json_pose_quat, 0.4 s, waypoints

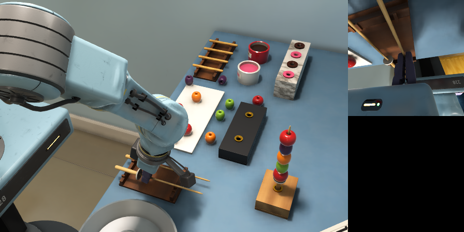R 423 143 42, -25 0 -97, 1 -100 0, 2. Camera 739 -334 740, -33 66 -68, 91 40 -5
{"arm": {"position": [0.423, 0.143, 0.042], "rotation": [0.002, 0.992, 0.004, -0.129], "gripper": 0.002}}

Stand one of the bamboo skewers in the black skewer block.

{"arm": {"position": [0.435, 0.165, 0.076], "rotation": [0.000, 1.000, -0.009, -0.030], "gripper": 0.000}}
